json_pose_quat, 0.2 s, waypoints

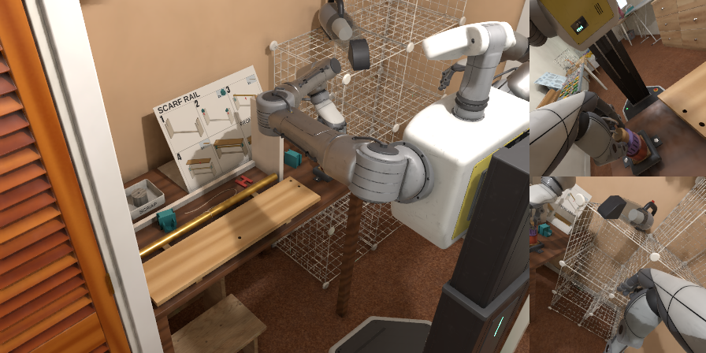R 355 -511 240, 0 0 -100, 100 0 0, 104, tips 9 -10 133, 25 112 135, 7 113 135, -11 113 131. L 535 -95 119, 0 0 -100, 100 5 0, 19, tips 16 -33 134, 26 -70 135, 6 -68 134, -11 -64 132. Base. Camera -406 933 1107, 61 -49 -63, -63 -77 -1
{"right": {"position": [0.355, -0.511, 0.240], "rotation": [0.001, -0.707, -0.707, 0.000], "gripper": 0.104, "thumb": [0.009, -0.010, 0.133], "index": [0.025, 0.112, 0.135], "middle": [0.007, 0.113, 0.135], "ring": [-0.011, 0.113, 0.131]}, "left": {"position": [0.535, -0.095, 0.119], "rotation": [0.001, 0.689, 0.724, -0.001], "gripper": 0.019, "thumb": [0.016, -0.033, 0.134], "index": [0.026, -0.070, 0.135], "middle": [0.006, -0.068, 0.134], "ring": [-0.011, -0.064, 0.132]}, "base": [0.000, 0.000, 0.000]}

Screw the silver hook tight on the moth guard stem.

{"right": {"position": [0.355, -0.512, 0.240], "rotation": [0.002, -0.707, -0.707, 0.000]}, "left": {"position": [0.535, -0.096, 0.118], "rotation": [0.000, 0.688, 0.726, 0.000], "gripper": 0.004, "thumb": [0.015, -0.039, 0.133], "index": [0.025, -0.065, 0.135], "middle": [0.006, -0.066, 0.134]}}
